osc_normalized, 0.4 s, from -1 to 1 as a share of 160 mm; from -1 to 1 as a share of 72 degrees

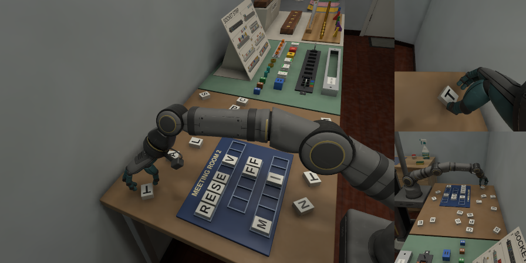R 688 103 42, 0 0 -100, 79 61 0, 43, tips 13 12 104, 18 67 105, 3 67 105. Base. Camera 360 379 556, 37 -67 -65, -90 -43 -6

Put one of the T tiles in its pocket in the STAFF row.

[0.004, -0.004, -0.115, 0.000, 0.000, 0.000, -0.03, -0.001, 0.010, 0.000, 0.000, -0.013, 0.001, 0.000, 0.000, 0.000, 0.000, 0.000, 0.000]
